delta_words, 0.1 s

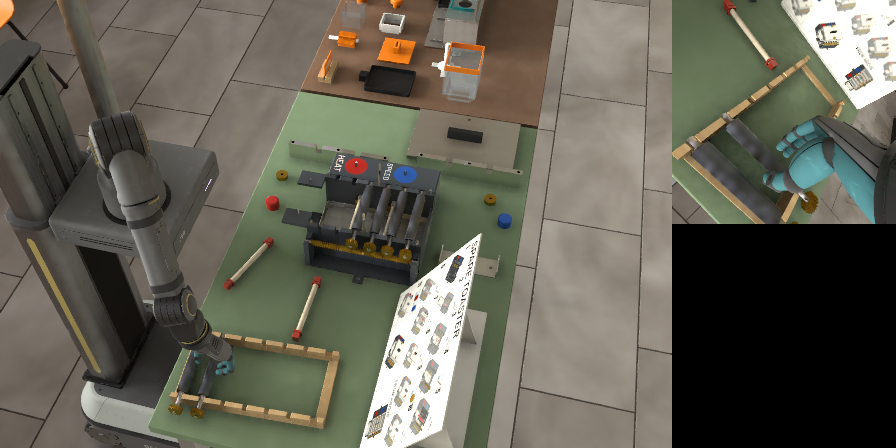R -297 1401 812, -37 93 7, 91 37 -17, 32, tips 12 17 105, 17 62 106, 3 62 106. Base. Camera 1458, -2 77 64, 100 3 0

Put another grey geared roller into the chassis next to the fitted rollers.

R left 2 down 23 away 1 tipaway 0t500501500i500500500m500501500 B500500500
